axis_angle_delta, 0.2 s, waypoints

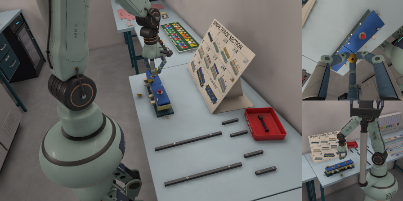R 300 213 155, 0 1 -100, -98 -19 0, 19, tips 0 -17 146, 15 8 145, -16 9 147. Base. Camera 179 -620 677, 7 77 -63, 97 -20 -13

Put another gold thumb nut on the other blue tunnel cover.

position: 1.6 -0.3 -1.2; rotation: -0.03 -0.03 1.00 7.4; gripper: 0.4; thumb: 0.0 1.5 -0.8; index: -1.7 -0.8 -1.0; middle: 2.1 -1.3 -1.3
base: 0.0 0.0 0.0
